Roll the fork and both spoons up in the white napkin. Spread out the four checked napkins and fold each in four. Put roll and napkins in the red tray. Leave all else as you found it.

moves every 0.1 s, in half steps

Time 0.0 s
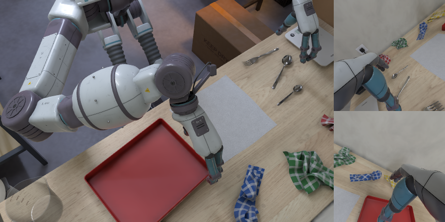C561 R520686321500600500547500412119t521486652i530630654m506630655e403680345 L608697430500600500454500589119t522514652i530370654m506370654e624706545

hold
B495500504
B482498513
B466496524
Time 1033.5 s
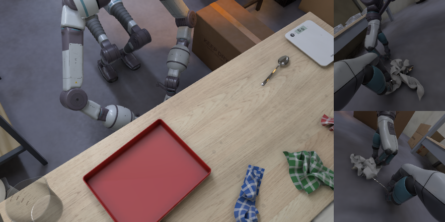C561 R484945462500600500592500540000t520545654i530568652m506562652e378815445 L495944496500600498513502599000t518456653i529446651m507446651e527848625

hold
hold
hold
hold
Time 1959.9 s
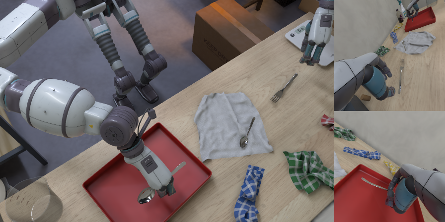C561 R491722308506600492561490422000t524549632i528567635m509555585e364663372 L622706426501600499516500599034t521469653i529415655m506415655e614678560

R485530489e490510503
R489536491e492512501
R493534493e494510501
R496532498
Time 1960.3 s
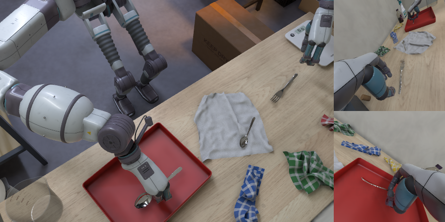C561 R489730306506600492561490422000t524549632i528567635m509555585e362665372 L622706426501600499516500599034t521469653i529415655m506415655e614679560

R500526500
R500522500
R500522502
R500516502500500498500
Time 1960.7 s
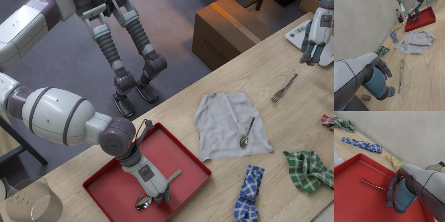C561 R489735307506600492561490422000t524549632i528567635m509555585e363668372 L622706426501600499516500599034t521469653i529415655m506415655e614679560

R500510500
hold
hold
hold
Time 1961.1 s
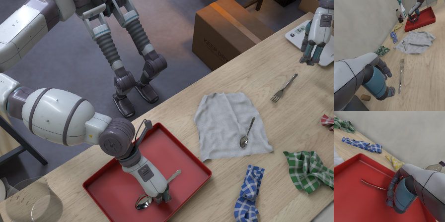C561 R489735307507599492561489422000t524549632i528567634m509555585e362668372 L622706426501600499516500599034t521469653i529415655m506415655e614679560

Rt500501500i500499500
R500506500t500500501i500500501
Rt500499500i500501500
hold
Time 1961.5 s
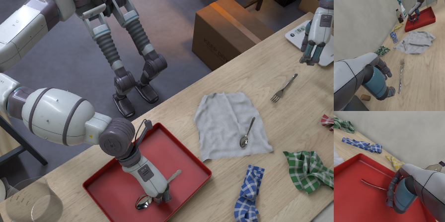C561 R489735307507599492561489422000t524548632i528567634m509555585e362668372 L622706426501600499516500599034t521469653i529415655m506415655e614679560

Rt500498500i500502500
Rt500498500
Rt500494500i499506500
Rt500492501i498509500m500499504
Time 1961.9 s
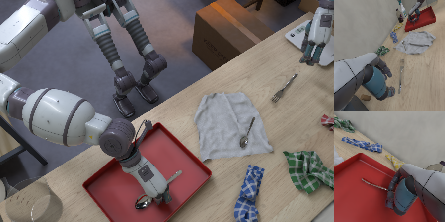C561 R489735307507599492561490422000t524544632i528572634m509555585e362668372 L622706426501600499516500599034t521469653i529415655m506415655e614679560

Rt500493501m500499506
Rt500498501i499503501m500500506
hold
Rt500501500m500500502
Ri500499500
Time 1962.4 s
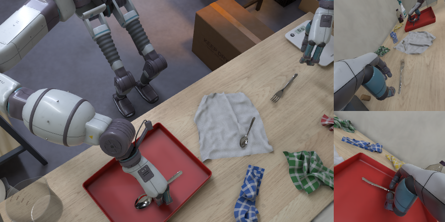C561 R489735307506599492561490422005t524540633i526576635m509554592e362668372 L622706426501600499516500599034t521469653i529415655m506415655e614679560

Rm500500501
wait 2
R500490500
R500478500
R500468500
R500464500e500482502 Le500498500
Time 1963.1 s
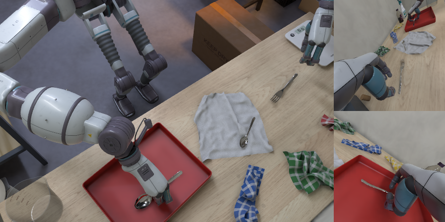C561 R489732306507599492561489422005t524540633i526576635m509554593e362667372 L622706426501600499516500599034t521469653i529415655m506415655e614679560

R500464500
R504468502
R515474509502498502500
R530476519502494502500
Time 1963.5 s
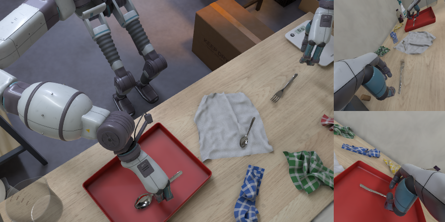C561 R490725307507599492561490422005t524540633i526576635m509554593e363664372 L622706426501600499516500599034t521469653i529415655m506415655e614679560

R549478531502492502500
R566480542504490502500e550480485
R578484551504486504500e558476483
R579486554504486504500e562478484
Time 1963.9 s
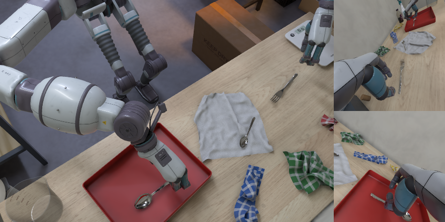C561 R503721316505600495568493427005t524540633i526576635m509554593e372661369 L622706426501600500516500599034t521469653i529415655m506415655e614678560

R576492549504488502500e560484486
R570496545504488502500e557486487
R568500545502490502500
R570498545502490502500
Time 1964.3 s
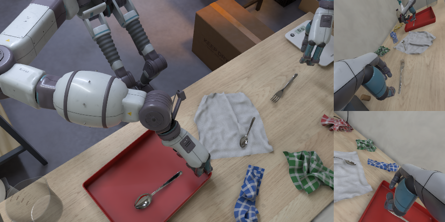C561 R518719326503600497574496433005t524540633i526576635m509554593e384658366 L622706426501600500516500599034t521469653i529415655m506415655e614678560

R570504547502490502500e557492491
R572502547502488500500e559488493
R572502549502488500500
R570502547502490502500
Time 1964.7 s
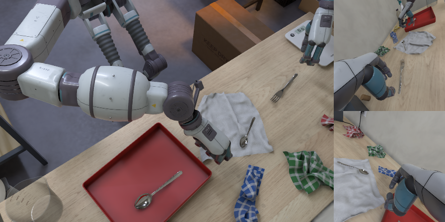C561 R534720335502600499579498439005t524540633i526576635m509554593e397656365 L622706426501600500516500599034t521469653i529415655m506415655e614678560

R568506545502492502500
R568504545502490500500e562492500
R564506542500490500500
R561504540500492500500
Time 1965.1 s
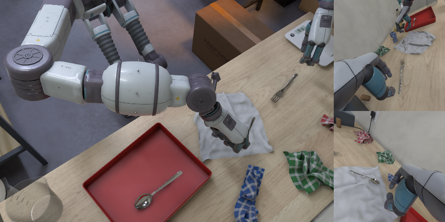C561 R548721345500600500583500444005t524540633i526576635m509554593e411655364 L622706426501600500516500599034t521469653i529415655m506415655e614679560

R557504537500494500500
R551506533500494500500
R548510529500494500500e546500504
R544516526500494500500e540504504
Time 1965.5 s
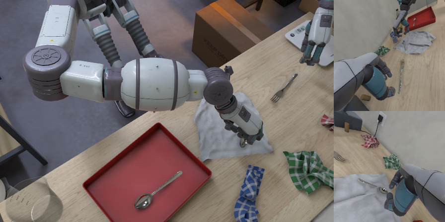C561 R559722352500600500586500448005t524540633i526576635m509554593e422656365 L622706426501600500516500599034t521469653i529415655m506415655e614679560

R540522524e538508504
R536532521500496500500e536510503
R529530517e526514502
R521524514500498498500e518510502
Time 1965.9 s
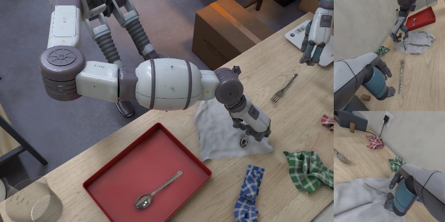C561 R567728356499600500587501451005t524540633i526576635m509554593e430658365 L622706426501600500516500599034t521469653i529415655m506415655e614679560

R511514507e510508501 Le500502500
R504504502
hold
hold
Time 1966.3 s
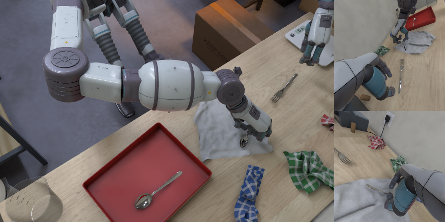C561 R568730357500600500587500451005t524540633i526576635m509554593e431659365 L622706426501600500516500599034t521469653i529415655m506415655e614679560

hold
hold
R500506500500498500500
R500512500
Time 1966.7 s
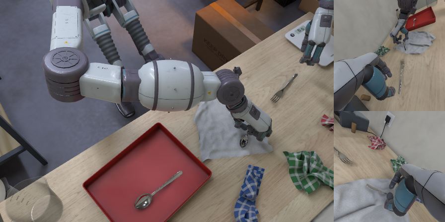C561 R568730357500600500588500452005t524540633i526576635m509554593e431659365 L622706426501600499516500599034t521469653i529415655m506415655e614679560

R498518502500496500500
R498518502500496500500
R498518502500496500500
R498514502
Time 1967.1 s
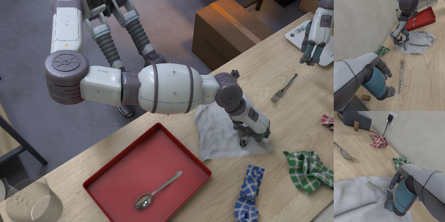C561 R568734358500600500589500454005t524540633i526576635m509554593e431661365 L622706426501600499516500599034t521469653i529415655m506415655e614679560

hold
hold
R500500500
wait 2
R500504500
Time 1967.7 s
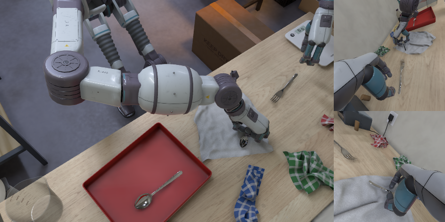C561 R568735358500600500589500454005t524540633i526576635m509554593e430662365 L622706426501600499516500599034t521469653i529415655m506415655e614679560

R500508500
R500510500
R500510500
R500510500
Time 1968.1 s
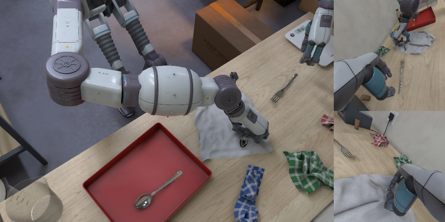C561 R568737358500600500589500454005t524540633i526576635m509554593e431663365 L622706426501600499516500599034t521469653i529415655m506415655e614679560

R500510500
hold
hold
hold
Rt500503500i500497500
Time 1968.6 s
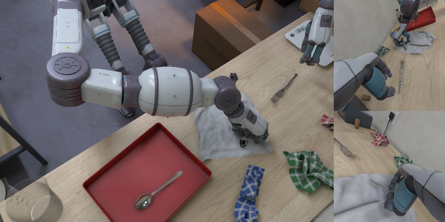C561 R568738358500600500589500454005t524540633i526576635m509554593e431664365 L622706426501600499516500599034t521469653i529415655m506415655e614679560

Rt500505500i501495500
hold
Rt500504500i501495500
Rt500503500i500495500
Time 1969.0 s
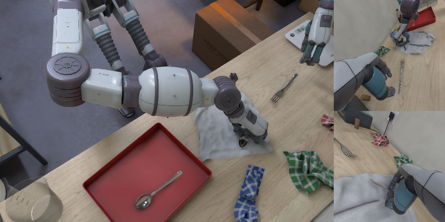C561 R568738358500600500589500454000t524545634i527570635m509554593e431664365 L622706426501600499516500599034t521469653i529415655m506415655e614679560

Rt500503500i500495500
Rt500500499i500499499
Rt501503498i501497498m500500498
Rt501505497i501495497m500499496
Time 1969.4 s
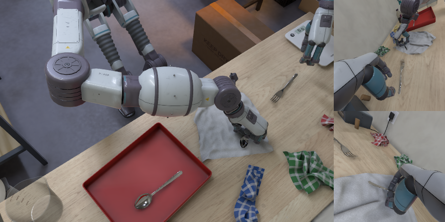C561 R568738358500600500589500454000t524546633i528568635m509554591e431664365 L622706426501600499516500599034t521469653i529415655m506415655e614679560

hold
Rm500500496
Rm500500496
Rm500500496
